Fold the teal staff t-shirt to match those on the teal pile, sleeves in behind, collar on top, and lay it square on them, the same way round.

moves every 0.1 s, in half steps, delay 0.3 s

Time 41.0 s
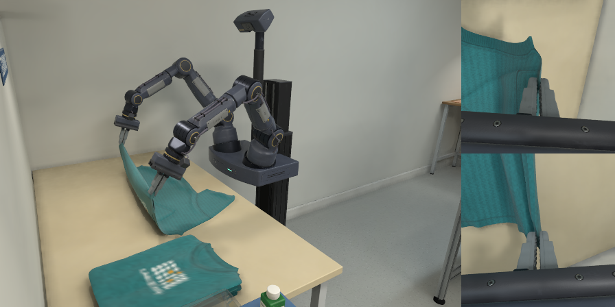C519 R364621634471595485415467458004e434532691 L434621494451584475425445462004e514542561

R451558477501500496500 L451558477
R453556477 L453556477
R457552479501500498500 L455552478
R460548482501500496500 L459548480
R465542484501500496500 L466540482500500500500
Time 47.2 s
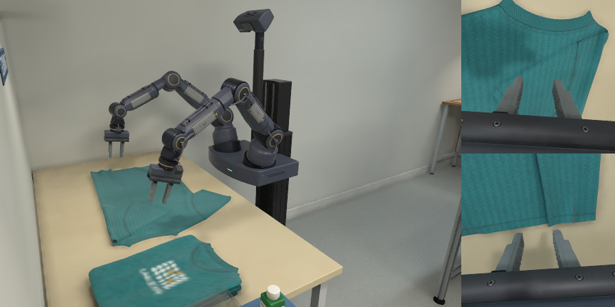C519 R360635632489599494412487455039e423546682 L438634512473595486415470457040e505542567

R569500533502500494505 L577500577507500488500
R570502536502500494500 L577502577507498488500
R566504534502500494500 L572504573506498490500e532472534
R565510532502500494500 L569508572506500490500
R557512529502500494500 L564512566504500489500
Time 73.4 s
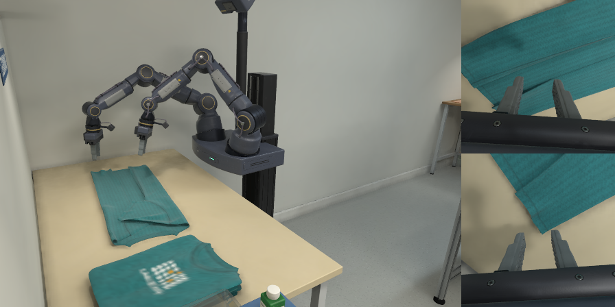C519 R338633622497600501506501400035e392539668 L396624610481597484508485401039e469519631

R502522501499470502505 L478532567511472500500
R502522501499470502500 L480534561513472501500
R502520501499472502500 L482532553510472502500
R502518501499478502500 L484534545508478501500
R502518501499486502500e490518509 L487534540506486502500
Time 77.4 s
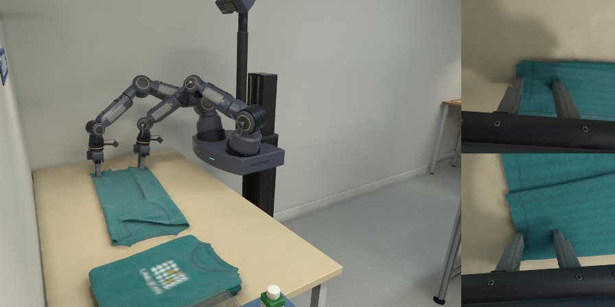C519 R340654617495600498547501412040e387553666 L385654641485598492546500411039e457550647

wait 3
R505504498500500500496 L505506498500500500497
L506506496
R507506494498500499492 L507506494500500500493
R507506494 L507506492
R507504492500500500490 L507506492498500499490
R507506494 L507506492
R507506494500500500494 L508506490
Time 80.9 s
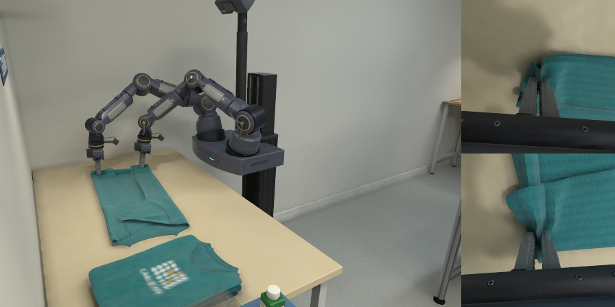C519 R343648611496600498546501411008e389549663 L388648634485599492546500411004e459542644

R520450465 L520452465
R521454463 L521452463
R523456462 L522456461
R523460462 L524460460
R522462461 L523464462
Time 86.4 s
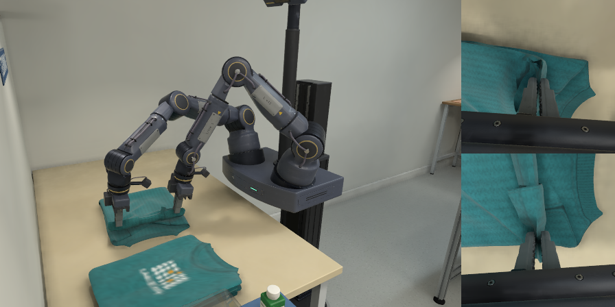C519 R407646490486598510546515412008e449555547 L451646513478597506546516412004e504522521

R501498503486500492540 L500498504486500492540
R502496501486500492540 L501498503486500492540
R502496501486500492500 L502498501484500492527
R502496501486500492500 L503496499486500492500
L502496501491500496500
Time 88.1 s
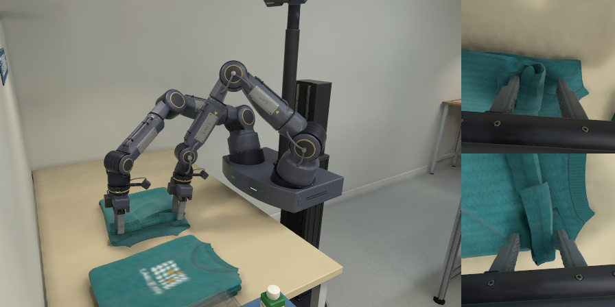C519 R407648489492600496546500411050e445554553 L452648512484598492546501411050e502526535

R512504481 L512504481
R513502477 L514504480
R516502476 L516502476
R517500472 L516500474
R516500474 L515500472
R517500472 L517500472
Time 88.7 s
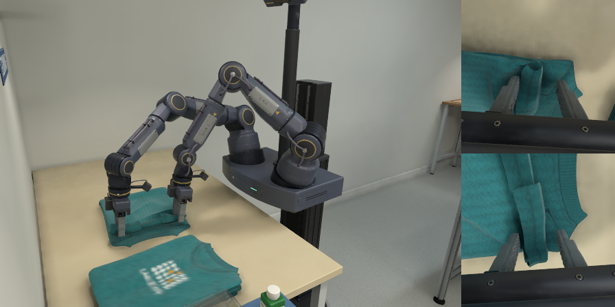C519 R409649485492600496546500411050e446556550 L454649509488599494546500411050e501526532

R517498472 L517500472
R516500474 L517502472
R516500476 L516502474e498500482
R516502476 L514500475
R513500477 L512498479
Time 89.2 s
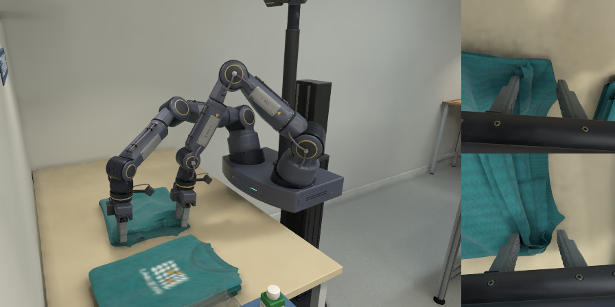C519 R413650478492600496546500411050e449560545 L458650502487599494546500411050e502525526

R512498481 L512498481
R510488487 L510490487
R507476492 L505478491
R500466504 L500466504
R493464519 L493464517
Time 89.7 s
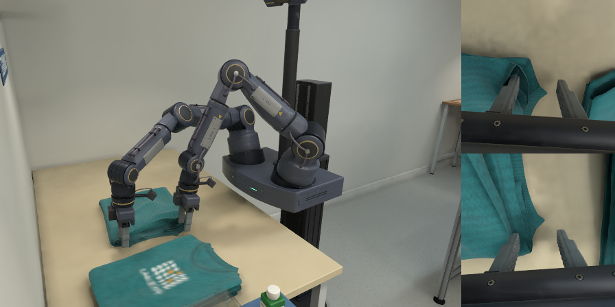C519 R416650472492600496546500411050e453564540 L461650496487599494546500411050e502524521

R485468533 L486468531
R480476540 L480476540
R480486541e475478535 L480488541
R484494537 L484496535
R491498524 L489498522
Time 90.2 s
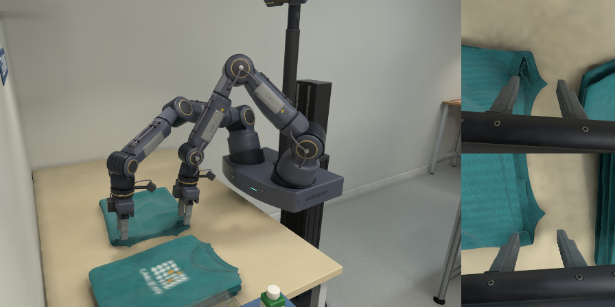C519 R415643474492600496546500411050e452558543 L460643497487599494546500411050e506520524

hold
L502500501
hold
R502502501500500500512 L502500501502500501512
R500508496504500501500 L506508502507500498500
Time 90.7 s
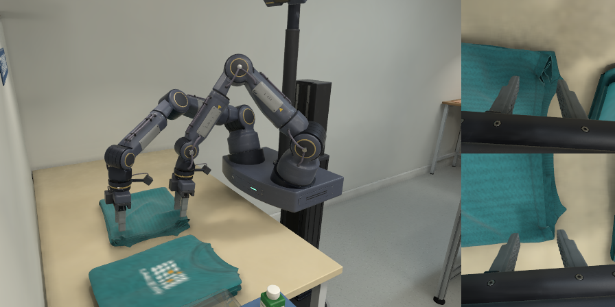C519 R411641481492600496546500411050e448553549 L456641505488599494546500411050e506521530

R497518490510500502500 L510518502512500496500
R499526491512500502500 L508526501515500495500
R501530496512500502500 L504530500515500495500
R502530501510500502500 L501530503515502495500
R501530503510500502500 L501528503514502497500
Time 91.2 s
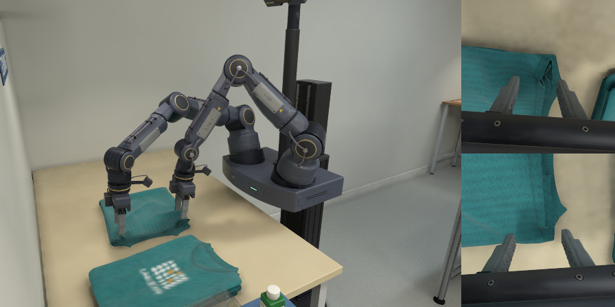C519 R411643480492600499546503411062e449557546 L457643505489599498546503411050e505521526

R501524503 L502524501
R502518501 L504520500503500499500
R501510503500500500500 L501510503
hold
R502498501
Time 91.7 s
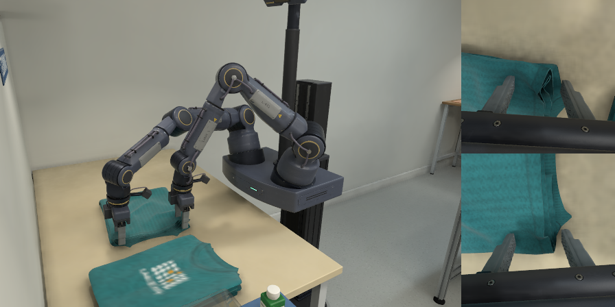C519 R411651479491599508546512412062e452568540 L457651505492599510546512412062e500526516

hold
L502500501
R504506501 L502504501
R503512503 L502510501
R501512503 L502510501
R501508503 L502508501
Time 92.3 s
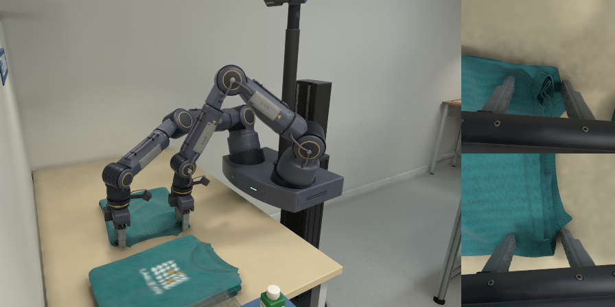C519 R411653479491599508546512412062e453569540 L457653505493599510546512412062e499527515

hold
hold
hold
hold
hold
hold
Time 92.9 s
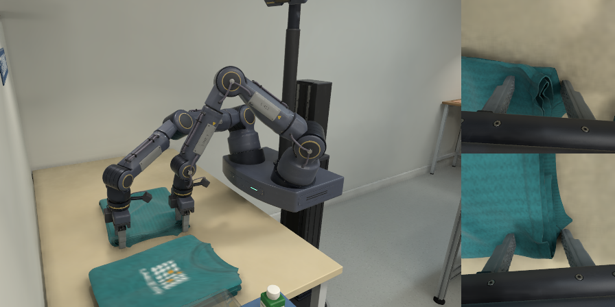C519 R411654479491599508546512412062e453570539 L457654505493599510546512412062e499528515

L502504501
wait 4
R501504503
hold
hold
R501506503502500501496 L501504503500500500495
R500506506 L500504504502500501500
R499506508502500501490 L500504506502500501490
R499504508 L500504506504500501500
R498504510504500501490 L499504508504500501490
R499504508503500503496 L500502506
R499504508503500503492 L500504506502500501495
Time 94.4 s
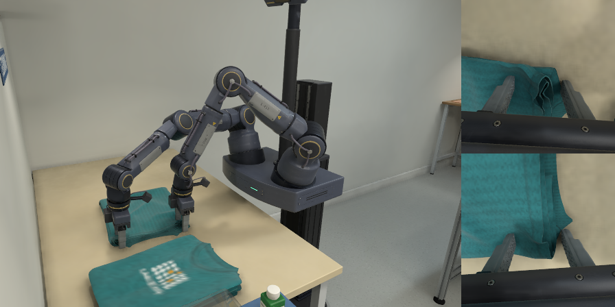C519 R411654480490599509546512412062e453571539 L457654505493599510546513412059e499528515

R499506508504500501500 L499504508504500501500
R499506508506500502490 L500504506504500501495
R498506510506500502500 L500504506504500501500
R498504510506500502492 L500504506504500501495
R498504510506500502500 L500504506506500502500
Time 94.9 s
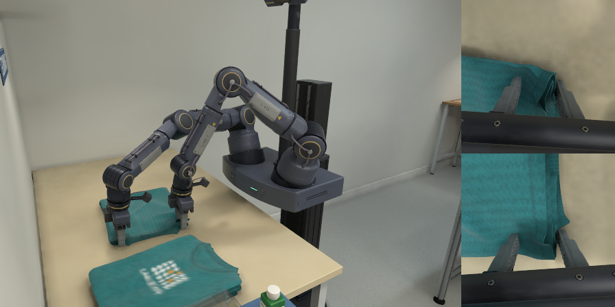C519 R410654481489599511546515412053e453570539 L456654507491599513546515412045e499528513

R499506508505500504495 L500504506506500502495
R499506508507500505500 L499504508505500504500
R499506508507500503495 L499504508507500505495
R498506510507500503500 L498504510509500504500
R498504510507500503494 L500502506507500503495
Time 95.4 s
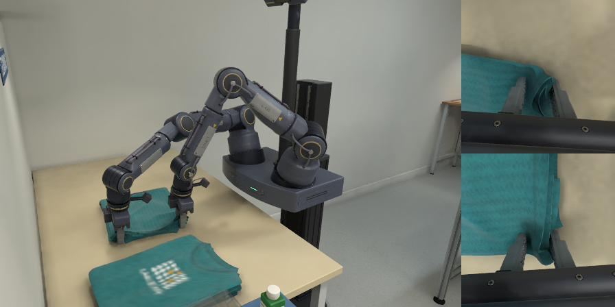C519 R409654482487598515545520413032e454572538 L456654507489598517545520413032e499528510

R498506512 L499504508
R498504510503500503490 L499504508502500501490
R498504512501500503490 L498504510502500501490
R499506508500500500491 L499504508500500500492
R499506508501500498491 L502504507500500500492
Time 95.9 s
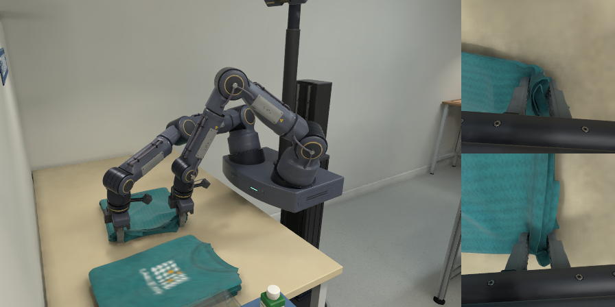C519 R409654483485597520545525414024e456575536 L455654509486597522545525414023e500528505

R502508505501500498493 L503504503501500498494
R503508503500500500494 L503506503501500498494
R503510503500500500494 L503506503501500498495
R503508503500500500494 L503506503500500500495
R503508503501500498494 L504506501498500499495
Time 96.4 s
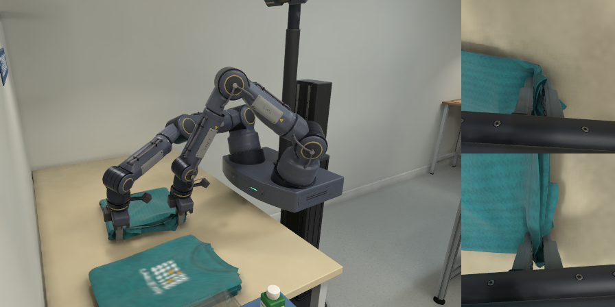C519 R408653484484596521544526414012e456574537 L454653510486596522545527414011e500528505

R503506503
hold
L505506504501500498500
hold
hold
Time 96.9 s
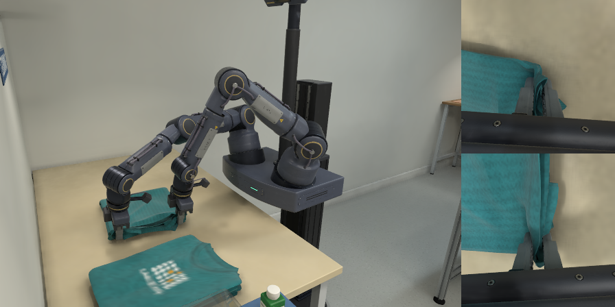C519 R408653484484596521544526414012e456574536 L454653510486596522545526414010e500528505

hold
hold
R502498505496498499500 L503494503497500497500
R502486507493498497500 L502484507493500495500
R500476511490500494500 L500474511490500494500
R498468510490500494500 L498468510489500496500
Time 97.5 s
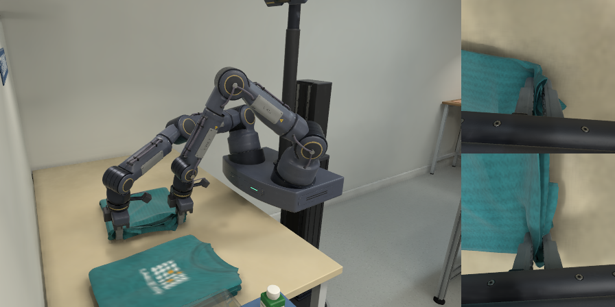C519 R408653484484596521544526414012e456574536 L454653510486596522545526415010e500528505

R496462509489500496500 L496462509489500496500
R498460510489500496500 L499460508489500496500
R498460510490500494500 L498458510487500495500
R496458509488500493500 L498458510487500495500
R496460509488500493500 L498462510489500496500
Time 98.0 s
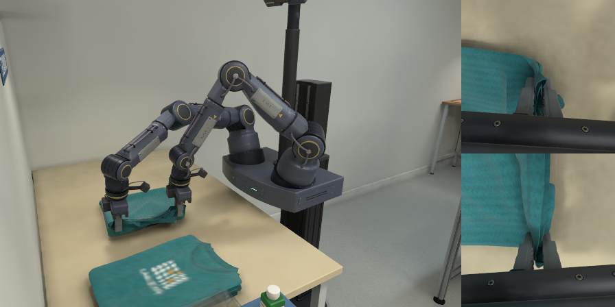C519 R407646486488598513546517413010e451562542 L453646512490599514546517413009e502524516

R496464509489500496500 L497466507489500496500
R500472506493500497500 L498472506491500496500
R500476504494500498500 L500476506493500497500
R500486504497500497500 L501486503
L502494501498498499500
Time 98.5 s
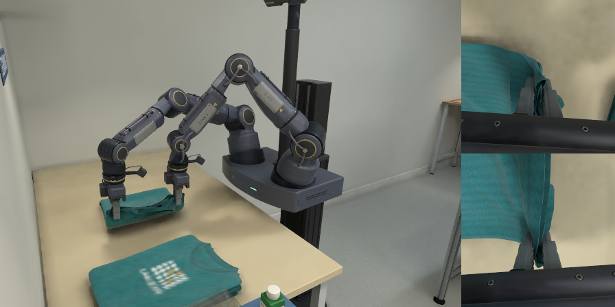C519 R406636488493600503547506412010e447552551 L452636514494600503546506411009e506520528

R502498501
L502500501500500500500
hold
hold
hold
hold
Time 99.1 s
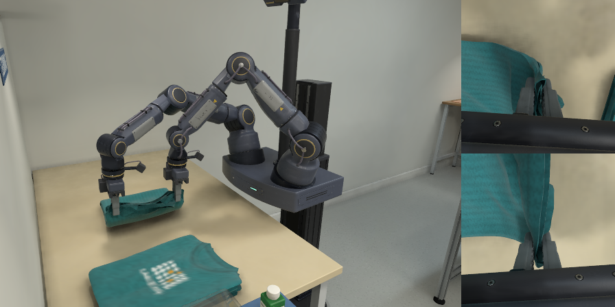C519 R406634489495600501547503412010e446550553 L452634514495600501546503411009e508519532

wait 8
R504486501500498496500 L504484501502498494500
R504472501497496490500 L506470502502496490500
R504462501495496492500 L506462502
R503460503494498493500 L506462502
R505458504493502495500 L506460500498500499500
R505456504493502495500 L506456500497502497500e516490513
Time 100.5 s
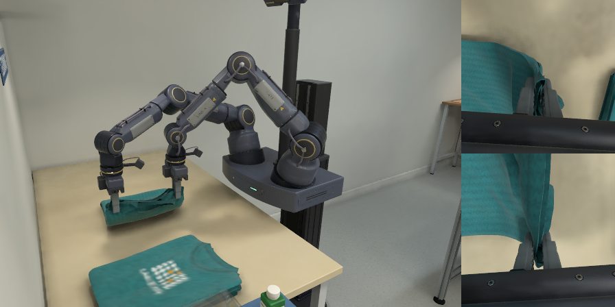C519 R406631489499600500548500412010e446550554 L452630515499600502548502412009e508519532

R503454503491502496500 L504454500495502496500
R503452503491502496500 L504452500494502498500
R502450505491504495500 L505450498496504499500
R503446503491504495500 L505448498496504499500
R503446503490504494500 L507448498495504496500
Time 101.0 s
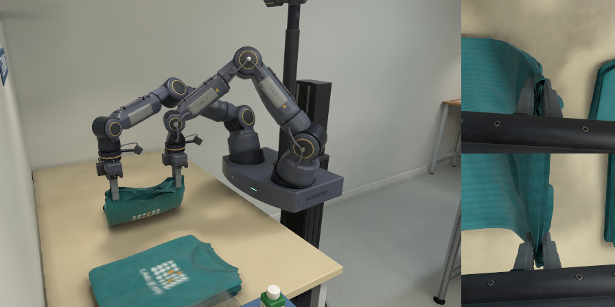C519 R406620490503600493547493412010e445544558 L453619515501600499547499412009e513515534

R500444504487504495500 L507444498495504496500
R500444504487506495500 L507442494493506497500
R501440503489506496500 L505442491493506497500
R504438501488508493500 L507440488493508497500
R502436501488510493500 L508438484493510497500
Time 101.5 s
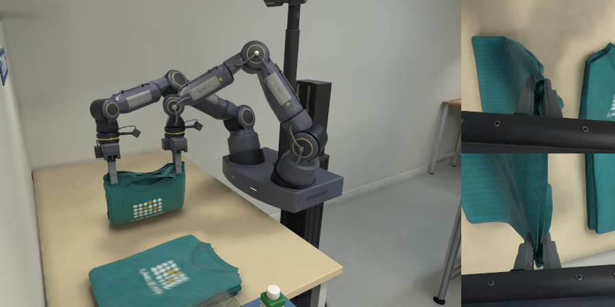C519 R406606491507598484543482412010e445538565 L454605514503600495544495410009e519510535

R503434499487512495500 L512434479493512497500e520486499
R503434497486514497500e501482524 L514436475491514496500
R505438498484516496500 L515438472489514496500
R505444498483516493500 L515442467489516496500
R507446494483518493500 L515446463487518495500
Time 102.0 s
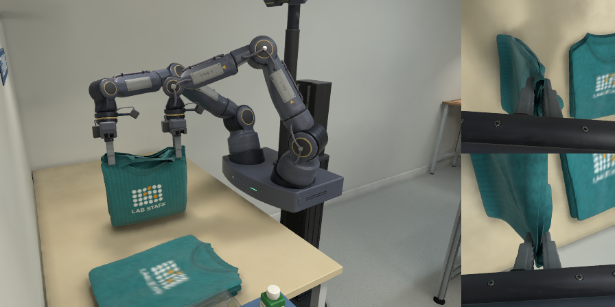C519 R406590491510596472535471411010e446532571 L456590510505599488535488407009e525506534

R505452491483520495500 L514454458486520497500
R503456486480522496500 L513458445484522496500
R502458477480526496500 L510460431482526497500
R502462467479528498500 L507462415477528498500
R501464460477530499500 L505464403475532499500
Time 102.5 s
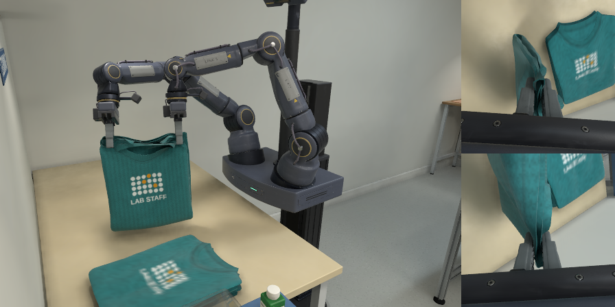C519 R407576489509590457518456412010e447526578 L459576500505597477520476405009e530503533

R500468457476532501500 L502470396477532499500
R502474456476534501500 L500476395476532501500e509494476
R506480453478532502500 L498482394477532504500e509494476
R507486454480532503500 L497486398477532504500
R508490452481532505500 L496490395479532505500
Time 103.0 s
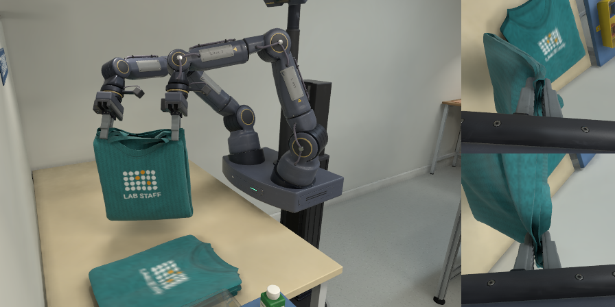C519 R407568480496580440496439421010e451521582 L459567476498591458494458409009e534501526

R508494452483532506500 L496494395480532507500
R511494449483532506500 L493494392480532507500
R512496447484532507500 L490496393482532508500
R512496447486530508500 L486496398481530510500
R512496447486530508500 L485496400483528511500
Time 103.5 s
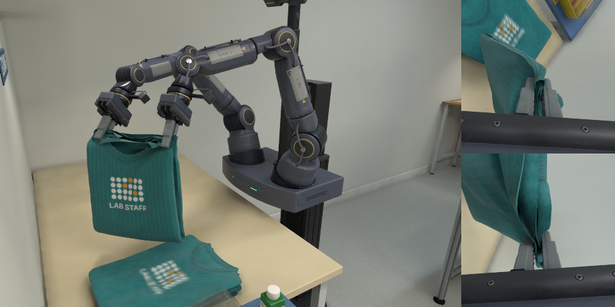C519 R408565467475568431477426436010e457516578 L458565449481581445472442424009e537499518

R511496449486528508500 L485496406485528511500
R508496452486526509500 L483496412487526512500
R505496455487522510500 L481498422487522512500
R501496458488520508500 L478498429487520510500
R499498463490518509500 L477498437487518510500
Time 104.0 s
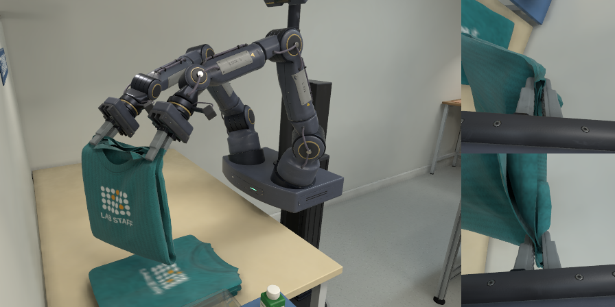C519 R410565455455558432468419451009e472513563 L454565425463572442460431440009e538500503

R499498465490518509500 L476498441489518511500
R499498465490516509500 L476500446491516512500
R497500464493516508500e526544450 L477500448491514512500
R495500468493514508500 L478500453492514510500
R496500473493512508500 L478498457492512510500
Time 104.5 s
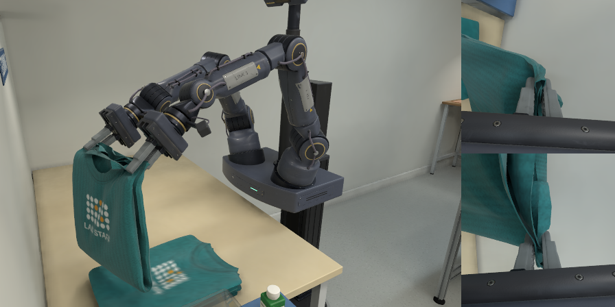C519 R410565442438547437467412467009e486519546 L448565405445561443457421457009e538505488

R495500474493512508500 L479498460492512510500
R494500476493510508500 L480498464495510509500
R493500478493508508500 L481498467495508507500
R493500480495508507500 L483500472495508507500
R492500482495508507500 L484500475495508509500
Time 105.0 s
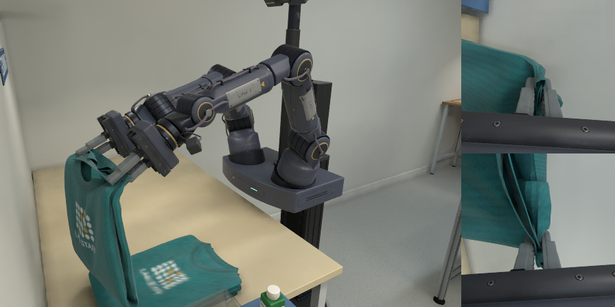C519 R409565434429539442470408474009e492530534 L443565393435553446459415466009e539512474

R493500484495506507500 L485498477495506507500
R497498492 L492498488
hold
L500496504497500501500
hold
